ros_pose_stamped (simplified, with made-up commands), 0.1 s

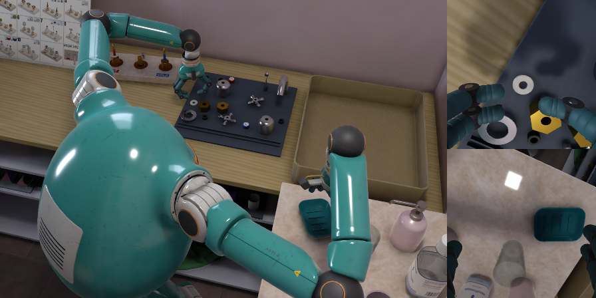R 303 -382 254, 0 1 -100, 50 87 0, 126, tips 0 -75 146, 12 74 147, -12 74 147. L 470 346 45, 0 -1 -100, 89 -45 1, 32, tips 0 25 130, 12 -24 131, -12 -24 131. Base. Camera -335 -725 1187, 46 51 -73, 75 -66 1
right_pose: {position: {x: 0.3030, y: -0.3825, z: 0.2545}, orientation: {x: -0.258, y: -0.966, z: -0.002, w: 0.001}}
right_gripper: {position: 0.1261}
right_thumb: {thumb_x: 0.0000, thumb_y: -0.0749, thumb_z: 0.1456}
right_index: {index_x: 0.0115, index_y: 0.0737, index_z: 0.1467}
right_middle: {middle_x: -0.0115, middle_y: 0.0737, middle_z: 0.1467}
left_pose: {position: {x: 0.4705, y: 0.3458, z: 0.0450}, orientation: {x: 0.853, y: 0.523, z: -0.003, w: 0.006}}
left_gripper: {position: 0.0319}
left_thumb: {thumb_x: 0.0000, thumb_y: 0.0250, thumb_z: 0.1296}
left_index: {index_x: 0.0115, index_y: -0.0240, index_z: 0.1308}
left_middle: {middle_x: -0.0115, middle_y: -0.0239, middle_z: 0.1307}
base: {forward: 0.0000, left: 0.0000, turn_left: 0.000}

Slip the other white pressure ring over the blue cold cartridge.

right_pose: {position: {x: 0.3028, y: -0.3824, z: 0.2543}, orientation: {x: -0.259, y: -0.966, z: -0.003, w: 0.002}}
right_index: {index_x: 0.0115, index_y: 0.0736, index_z: 0.1468}
right_middle: {middle_x: -0.0115, middle_y: 0.0736, middle_z: 0.1468}
left_pose: {position: {x: 0.4714, y: 0.3444, z: 0.0257}, orientation: {x: 0.839, y: 0.544, z: -0.001, w: 0.004}}
left_gripper: {position: 0.0317}
left_thumb: {thumb_x: 0.0000, thumb_y: 0.0252, thumb_z: 0.1296}
left_index: {index_x: 0.0115, index_y: -0.0241, index_z: 0.1308}
left_middle: {middle_x: -0.0115, middle_y: -0.0237, middle_z: 0.1306}
base: {forward: 0.0000, left: -0.0001, turn_left: 0.000}
